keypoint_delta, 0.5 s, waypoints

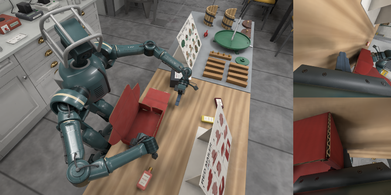R -75 896 442, -46 80 40, -37 24 -90, 9. L 198 886 721, -30 64 -71, -25 -77 -59, 0. Base. Camera 1706, 0 75 66, 100 0 0

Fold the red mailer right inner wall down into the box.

R501502500495500492501496508 L438506526500500500500500500 B500500500
